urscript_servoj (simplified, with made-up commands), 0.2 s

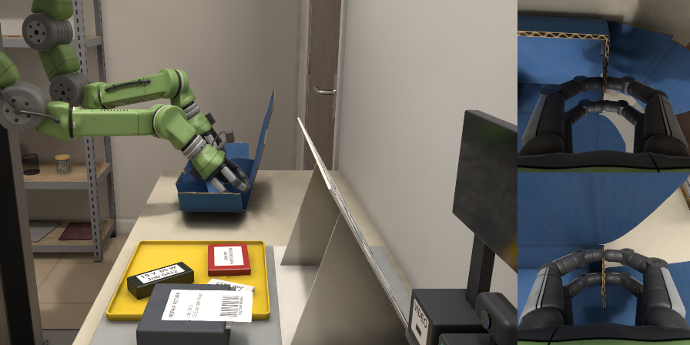R joints -15 -27 47 68 -4 -51 128, 570 -117 47, 73 -1 -69, -2 -100 0, 0, tips 19 -7 130, 18 7 130, -18 7 130, -18 -7 130. L joints -15 -23 32 94 18 -87 -51, 498 117 62, 51 -1 -86, 2 100 0, 0, tips 19 7 130, 18 -7 131, -18 -5 129, -18 5 129. Torso joints 777. Base. Camera 574 -1304 456, 2 96 -29, 100 -2 1
right: servoj([-0.2688, -0.4732, 0.8195, 1.1887, -0.0674, -0.8928, 2.2317])
right: rq_move(255)
right: set_thumb([0.019, -0.007, 0.130])
right: set_index([0.018, 0.007, 0.130])
right: set_middle([-0.018, 0.007, 0.130])
right: set_ring([-0.018, -0.007, 0.130])
left: servoj([-0.2637, -0.4078, 0.5586, 1.6386, 0.3115, -1.5139, -0.8846])
left: rq_move(255)
left: set_thumb([0.019, 0.007, 0.130])
left: set_index([0.018, -0.007, 0.131])
left: set_middle([-0.018, -0.005, 0.129])
left: set_ring([-0.018, 0.005, 0.129])
set_torso([0.777])
set_base([0.000, 0.000, 0.0000])

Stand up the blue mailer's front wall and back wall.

right: servoj([-0.2739, -0.4642, 0.7621, 1.1925, -0.1733, -0.7554, 2.2508])
right: set_thumb([0.018, 0.007, 0.120])
right: set_index([0.018, -0.016, 0.111])
right: set_middle([-0.018, -0.015, 0.113])
right: set_ring([-0.018, 0.015, 0.114])
left: servoj([-0.2601, -0.3651, 0.5402, 1.5943, 0.2887, -1.4763, -0.8803])
left: set_thumb([0.019, -0.009, 0.119])
left: set_index([0.018, 0.015, 0.113])
left: set_middle([-0.018, 0.016, 0.114])
left: set_ring([-0.018, -0.015, 0.113])
set_base([0.000, 0.000, 0.0001])
